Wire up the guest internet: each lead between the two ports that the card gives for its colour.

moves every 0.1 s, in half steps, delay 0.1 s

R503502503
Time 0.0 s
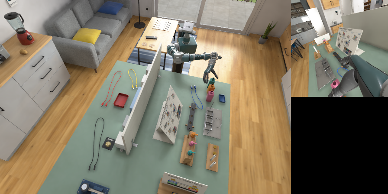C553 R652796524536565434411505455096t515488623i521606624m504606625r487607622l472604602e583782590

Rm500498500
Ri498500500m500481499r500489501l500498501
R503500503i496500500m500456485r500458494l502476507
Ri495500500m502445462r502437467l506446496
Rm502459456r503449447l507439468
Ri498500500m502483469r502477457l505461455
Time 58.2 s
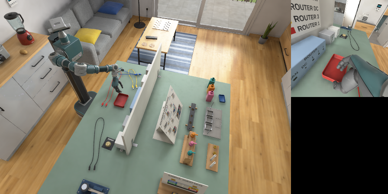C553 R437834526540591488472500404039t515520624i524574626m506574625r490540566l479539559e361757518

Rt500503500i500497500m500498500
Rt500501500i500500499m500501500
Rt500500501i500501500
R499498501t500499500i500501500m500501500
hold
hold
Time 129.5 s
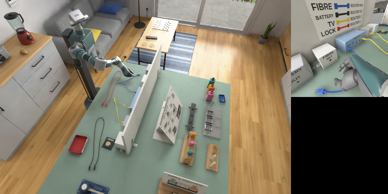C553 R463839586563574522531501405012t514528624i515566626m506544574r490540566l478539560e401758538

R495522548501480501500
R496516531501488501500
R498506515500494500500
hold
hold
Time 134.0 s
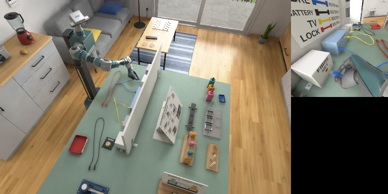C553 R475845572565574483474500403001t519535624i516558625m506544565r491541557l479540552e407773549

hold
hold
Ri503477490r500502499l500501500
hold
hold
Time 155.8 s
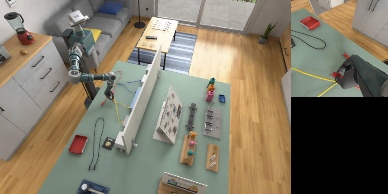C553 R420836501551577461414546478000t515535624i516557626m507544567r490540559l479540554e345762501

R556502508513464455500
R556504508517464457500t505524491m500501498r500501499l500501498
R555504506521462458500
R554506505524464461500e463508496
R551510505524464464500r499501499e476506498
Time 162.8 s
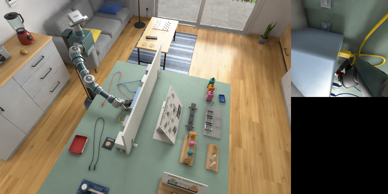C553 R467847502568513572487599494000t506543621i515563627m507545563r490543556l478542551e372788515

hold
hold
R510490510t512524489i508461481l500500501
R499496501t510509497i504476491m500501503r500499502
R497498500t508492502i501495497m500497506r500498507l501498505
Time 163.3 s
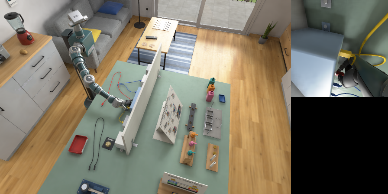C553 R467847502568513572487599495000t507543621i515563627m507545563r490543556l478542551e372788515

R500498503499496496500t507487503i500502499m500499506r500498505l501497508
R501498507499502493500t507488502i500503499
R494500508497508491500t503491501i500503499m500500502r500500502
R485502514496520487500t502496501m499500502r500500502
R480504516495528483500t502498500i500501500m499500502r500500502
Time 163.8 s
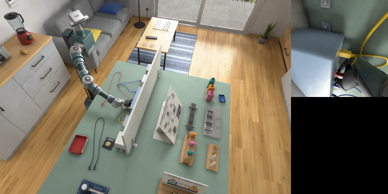C553 R468847502571511569491599493009t515529624i515564625m507543570r490540562l479539559e367788512

R480502516496528484500t500501500m500500502r500500502
R484500512498520489500t499501500m500500502r500500502
R493498510499510493500m500500502r500500502
hold
hold
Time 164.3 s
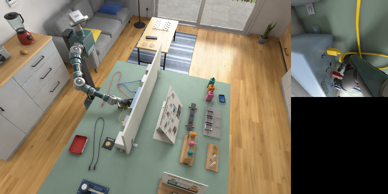C553 R464848504584505554500600491011t515528624i515566625m506543573r490540565l479539559e351787506

hold
R497498503500504503500t500503500i500498500
R497498500500508506500t500505500i500496500
Rt500505500
Rt500505500i500496500
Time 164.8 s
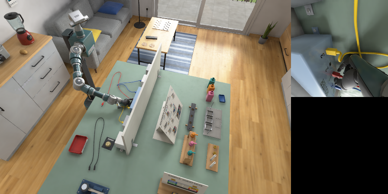C553 R464848504586506552498600492008t515531625i516564625m506543574r490540566l479539559e350787505

R497498503t500505500i500496500m500500501
Rt500500499i500496500
Rt500499499i501495500
Rt500508498i501495498
R500498503t502520494i503485494m500500497r500500498l500501498
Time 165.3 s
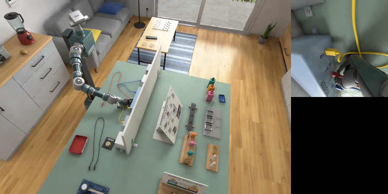C553 R464848504586507551497600492003t515533624i516559626m506543574r490540566l479539559e350786505

R504496502t503531487i505474487r500500497l501500497
R507496502t504536482i506468482m500500497l501501497
R513494502m500500497r500500497l501501498
R515494502m500500497r500500497l501500498
Rm500500497l500500498
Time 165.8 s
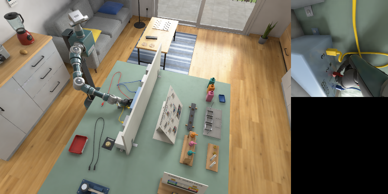C553 R465848503586507551497600492000t514537624i516559625m506543570r490540562l479540556e351787506

Rm500500497r500500497l500500498
hold
Ri507467482m500500497r500501497l500501498
hold
Rm500500497r500501498l500501498
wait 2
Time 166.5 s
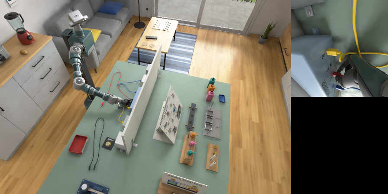C553 R465848503586507551497600492000t513538624i516559625m507544564r490541557l478541552e352787506

R506496503t503518493i503482493
R500498503t500499500i500499500m500500501l500500501
R500498503i500501500
R501498504t500499500i500501500
R500498506t500499500i500502500
Rt500498500i499502500
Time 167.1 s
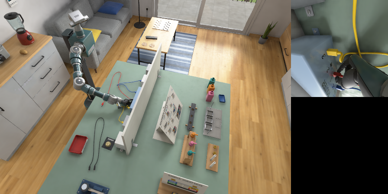C553 R465848503586507551497600492002t513535624i516561625m507544565r490541557l478541552e351787505

R494498505t501494500i499505500m500500502r500499504l500500502
Ri500503500m500500504l500500503
Rl501498505
Rt501499500r500501504l500499503
Rm500500502r500500504
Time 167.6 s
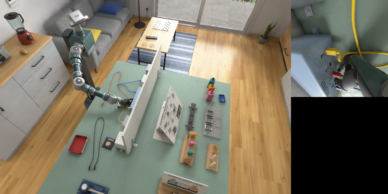C553 R465848504586507551497600492010t514529624i515565626m507544568r490540561l478541555e350786505

Rm500500502r500501503l500500502
Rm500500502r500500502
Rm500500502r500500502
Rm500500502l501500501
Rm500500502
Rm499500502l500499501
Rm499500502
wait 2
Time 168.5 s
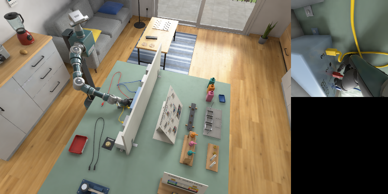C553 R465848504586507551497600492010t515529624i516565626m506543574r490541566l478539560e350786505

R498496504500500497500t500504500i500495500
hold
Ri500494500
Rt500503501i500496500
Rt500503500i500499499
Rt500504500i500500499
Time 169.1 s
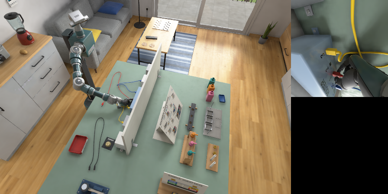C553 R465848504586506551499600492004t515533624i515561626m506543574r490541566l478539560e350787505

Rt500505500
Rt500501500i500499500
R499498501t501510496i502488496m500500499r500500499l501500499
R504496502t503523490i505475490m500500497r500500497l501500497
R507494502t505534483i507465482
R511492500t505534483m500500497r500500497l501500497
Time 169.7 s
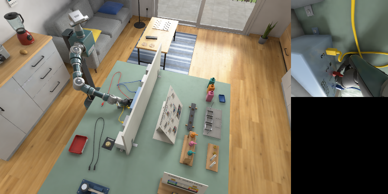C553 R465848504586506551498600492000t515537624i516560625m506544573r490541565l479539559e350787505

R514490501500500500500i507466482m500500497r499500497l501501497
Rm500500497
Rm500500497r500500497l500500498
Rm500500497l500500498
Rm500500497r500501497l500500498
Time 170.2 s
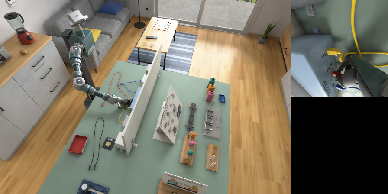C553 R465848503586506551497600492000t514539624i516560625m506544568r490540560l479539554e352787506

hold
Rm500500497r500501498l500501499
hold
Rm500501497r500501498l500501499
hold
R507494502t503519492i504480492m500500499r500500499
R501498501t500502500i500498500m500499501r500499501l500500501e504496499
R499500501t500499500i499501500e499498499
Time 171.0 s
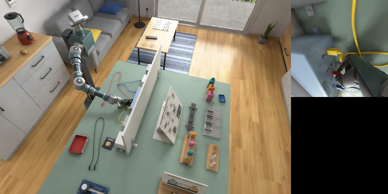C553 R465848504586506551497600492000t514538624i517560625m506545563r490542556l478541551e352787506

Rt500499500i499501500r500500501
R497498503t501499499i500502499m500500501
R493498501t501499499i500503499
R486496497t501492500i499506500m500499503r500500502l501499502
R479494492t501491500i499504500m500498504l501498503
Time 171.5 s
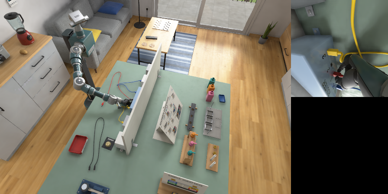C553 R465848503586506551498600492004t514535623i516563625m506544564r490541558l478541552e351786505

R469488490t501494501i500501501m500500507r500499506l501498503
R459480489497500500500i500499500m500500505l500499504
R452474490491500503500i500499500r500499504l500500503
R448472497483502508500m500500502l500500503
R446474504473502512500m500500502r499500502
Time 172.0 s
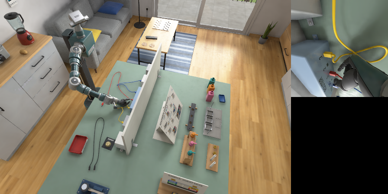C553 R454844500586511550496599486012t515527624i515566625m506543571r491540564l479539558e340780502

R446478512460504515500m500500502
R447484516454504518500m500501502e462444491
R453486519453504519500e469458496
R454488518454504521500e473472498
R451490518451504521500
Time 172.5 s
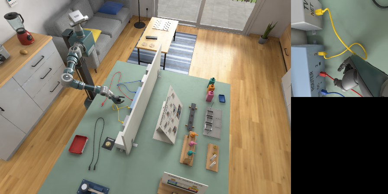C553 R441841503583541538480585451012t515527624i515566625m506543574r490540566l479539559e330769500

R450486516448506521500
R451482515447506522500
R454480515448506523500
R463480513448504523500
R474480510450504522500
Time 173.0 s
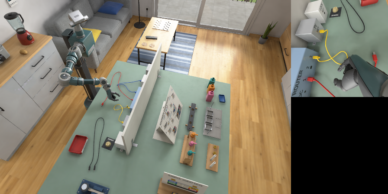C553 R429838505574567510464551421012t515527624i515566625m506543574r490540566l479539559e328767500

R496482504451504524500
R514484501452504525500
R530486497457504524500e596490509
R534490496461504520500e589488513
R528490495471502513500
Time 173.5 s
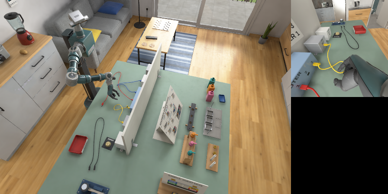C553 R432834503559578479456509411012t515527624i515566625m506543574r490540566l479539559e348766502

R516496499481502509500
hold
hold
R499498501
hold
hold
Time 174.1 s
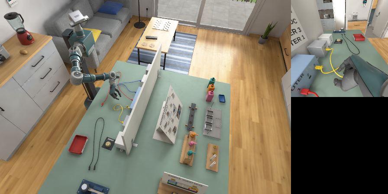C553 R434834502556578472455500411012t515527624i515566625m506543574r490540566l479539559e353766503

R501500501
hold
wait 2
B500499500
B500497500
B500492500
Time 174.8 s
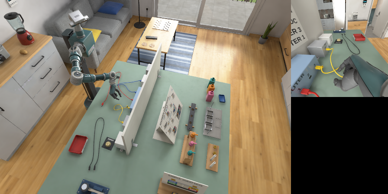C553 R435834502556578472455500411012t515527624i515566625m506543574r490540566l479539559e353766503

B500486500
B500480500
B500475500
B500470500
B500465501
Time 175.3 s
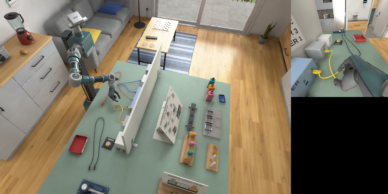C553 R432834493556578472455500411012t515527624i515566625m506543574r490540566l479539559e350766493

B500461501
B500457501
B500454500
B500450500
B501448500
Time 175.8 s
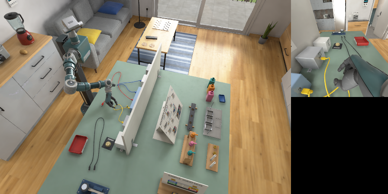C553 R426834473556578472455500411012t515527624i515566625m506543574r490540566l479539559e344766472

B501446500
B500446500
B500445501
B500445501
B500445501
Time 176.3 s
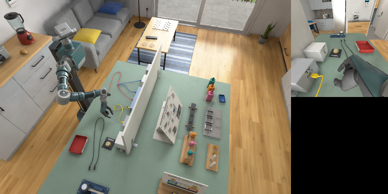C553 R420834449556578472455500410012t515527624i515566625m506543574r490540566l479539559e338766450

B500447500
B500448500
B500451500
B500453501
B500457501
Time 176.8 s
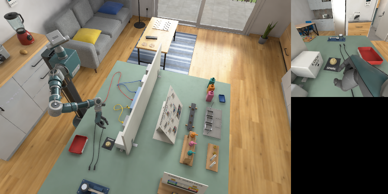C553 R413834424556578472456500410012t515527624i515566625m506543574r490540566l479539559e331766425

B500461500
B500465500
B500469500
B500474501
B500480500
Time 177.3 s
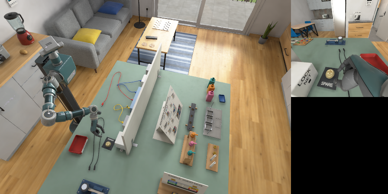C553 R407834405556578472456500410012t515527624i515566625m506543574r490540566l479539559e326766406

B500486500
R498498504 B500491500
hold
hold
hold
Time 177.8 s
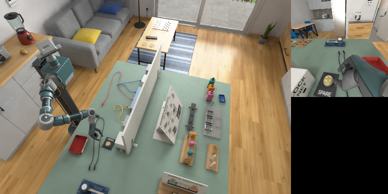C553 R406834399556578472456500410012t515527624i515566625m506543574r490540566l479539559e324766399

hold
hold
hold
R501502501t500494500i500506500
R506506500t500489500i500511500
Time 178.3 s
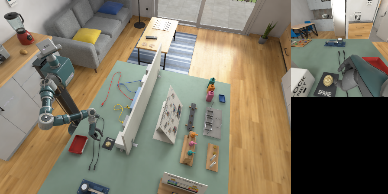C553 R406834399556578472456500410012t515527624i515566625m506543574r490540566l479539559e324766400

R514514498t500484500i500516500
R519520496t501485500i500515500
R521524494
R521524494t500495500
R521524494501500501500t500498500
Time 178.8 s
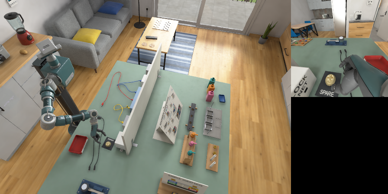C553 R409838397556578472456500410040t515509625i515585626m506544574r490540566l479539559e328768401

R521524494
R520526492
R517526495
R513526496
R509528497
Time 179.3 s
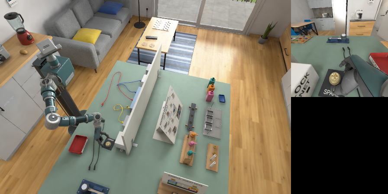C553 R415845395556579473456500410043t515507625i515586625m506544574r490540566l479539559e333771403

R509528497
R507526499
R504520499
R503512500
hold
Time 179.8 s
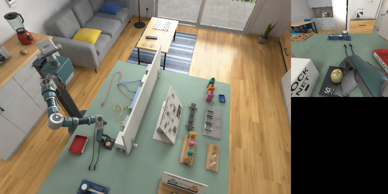C553 R417852394555579473456500410043t515507625i515586625m506544574r490540566l479539559e336774404

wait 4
R497498503
hold
hold
hold
Rt500504500i500495500
hold
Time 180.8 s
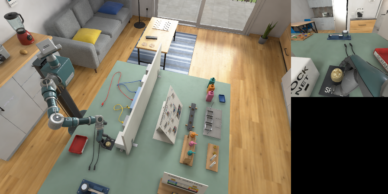C553 R417853394556579473456500410042t515507625i515585625m506544574r490540566l479539559e336775405

Ri500495500
Rt500503500i500495500
Rt500503500i500495500
Rt500503500i500495500
Rt500503500i500495500
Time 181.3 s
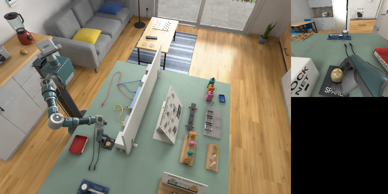C553 R417853394556579473456500410032t515513625i515577626m506544574r490540566l479539559e336775405

Rt500504500i500495500
Rt500504500i500495500
Rt500505500i500495500
Ri500495499
Rt500511498i501488497m500500497r500500498l500501498
Rt501519496i502481495r500500497l501500497
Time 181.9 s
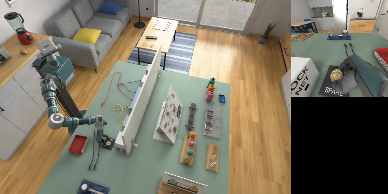C553 R417853394556579473456500410027t515516625i515572626m506544574r490540566l479539559e336774405

Rt501516497i502484496m500500497l501501497
R497498503t500512498i501489498m500500497r500500497l501501497
R499494501t500512498i501488497m500500497r500500497
R499484493t500515497i501486496m500500497l500500498
R498476480t501517497i502484496m500500497r500501497l500500498
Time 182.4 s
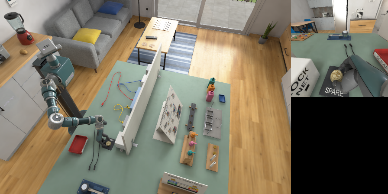C553 R417852394555579473456500410020t516521624i515567625m507544569r490540561l479540555e336774404

R497474462t500511498i501490498m500500497l500501498
R498482445t500508499i501492499m500500497r500501497l500501498
R498492433m500500497
R500498429m500501498r500501498l500501499e490494495
R500504435l500501499
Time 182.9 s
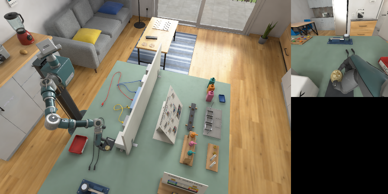C553 R417848381556579473456501410020t515521624i515567625m507544564r490541557l478541552e332772402

R499510446t501510498i502491497m500501499r500501499
R499516460t501512498i502489497r500501499
R498518474t500509498i501492498
R498518489
R499514499
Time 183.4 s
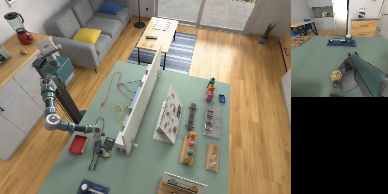C553 R417853369556579473456501410020t515521624i515567625m507545563r490543556l478542551e331773402

Rt501509499
hold
hold
hold
hold
Rt500504499i500496499
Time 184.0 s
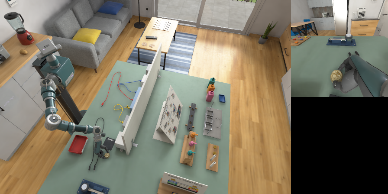C553 R418853369556579473456500410021t515520624i515567625m507545563r490543556l478542551e332774402

R499500501t499500500i500499500
Rt500499500i500501500
Rt500499500i500502500
Rt500498500i500503500
Rt500497500i500503500
Rt500493500i500511500m500499504r500500503l501498502
Rt500492500i500512500m500499506r500499504l501498503
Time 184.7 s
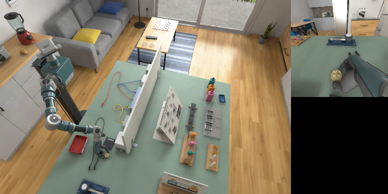C553 R418854369556579473456501410028t515516624i515573625m507545564r490543556l478541551e332774403

Rt500495500i500508500m500500506r500498507l501498506
Rt500501500i500501500m500500506
R498494504t500503500m500500505r500500503l500499503
R496488504m500499504r500500502l500500502
R491476505r500500502l500500502
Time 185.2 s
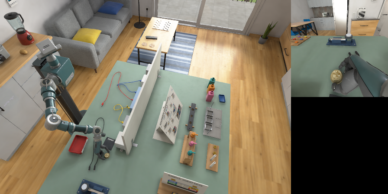C553 R418853369556579473456500410033t515513624i515579625m507544572r490541563l479539557e332774402

R487462507
R478450512r500500502
R465444518
R461448523
R467460520
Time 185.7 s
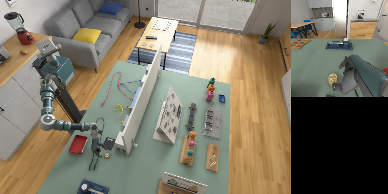C553 R412843372556579473456500410032t515514624i515579625m507543574r490541566l479539559e325770400

R480476513
hold
R497498503
hold
hold
